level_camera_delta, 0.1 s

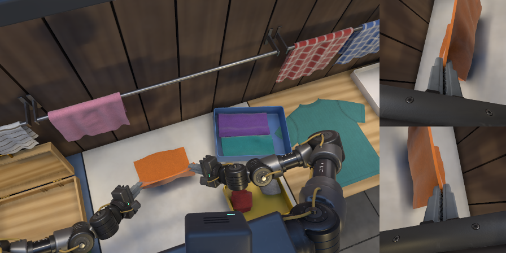R 15 1073 314, -72 61 34, -26 -68 68, 3. L -187 1073 241, 39 58 72, 24 69 -69, 3. Camera 1284, 0 91 42, 100 0 0

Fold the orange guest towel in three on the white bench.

R507524476484504486499 L510523477479497500497
